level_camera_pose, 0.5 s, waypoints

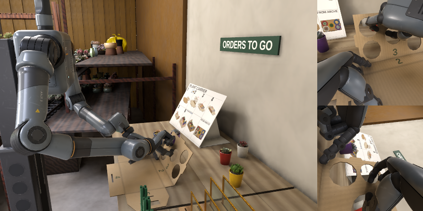R 62 454 958, 81 53 24, 10 -53 84, 11, tips 17 26 109, 25 63 110, 6 45 63, -14 43 56. L -71 529 995, 13 84 -53, -95 -4 -29, 69, tips 18 11 122, 29 -105 124, 6 -44 70, -13 -41 62. Base. Camera 540, 0 26 96, 100 1 0
R515614489581553524510447584011t500500500i500500500m500500500r500500500 L482632499513584447405496471069t500500500i500500500m500500500r500500500 B500500500

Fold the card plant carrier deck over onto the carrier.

R508611486592528527495439579000t505516492i499485491 L482635499511584448405494470053t499498501i500503501m500500499r500499499
